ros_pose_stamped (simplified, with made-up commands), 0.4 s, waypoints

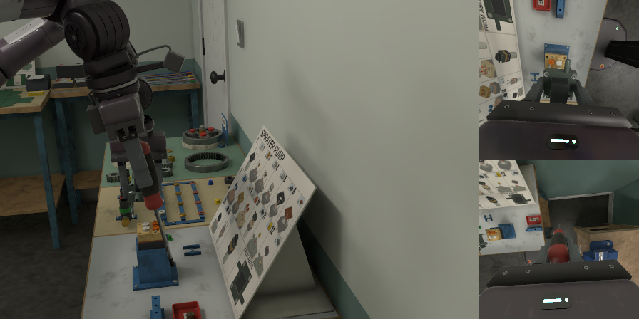R 484 -272 365, 21 0 -98, 7 -100 2, 29. L 449 76 201, -1 0 -100, -100 -7 1, 57. Base. Camera 547 -1034 646, 9 94 -33, 99 -11 -3
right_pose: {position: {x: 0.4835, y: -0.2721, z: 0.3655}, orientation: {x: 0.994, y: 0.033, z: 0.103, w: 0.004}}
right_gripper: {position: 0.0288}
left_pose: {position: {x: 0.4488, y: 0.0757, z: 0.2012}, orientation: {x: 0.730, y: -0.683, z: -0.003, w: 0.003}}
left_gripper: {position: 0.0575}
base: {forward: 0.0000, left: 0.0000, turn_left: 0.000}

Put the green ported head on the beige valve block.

right_pose: {position: {x: 0.4831, y: -0.2721, z: 0.3659}, orientation: {x: 0.994, y: 0.033, z: 0.104, w: 0.004}}
right_gripper: {position: 0.0001}
left_pose: {position: {x: 0.4617, y: 0.0626, z: 0.1750}, orientation: {x: 0.730, y: -0.683, z: -0.001, w: 0.003}}
left_gripper: {position: 0.0475}
base: {forward: -0.0001, left: 0.0001, turn_left: 0.000}
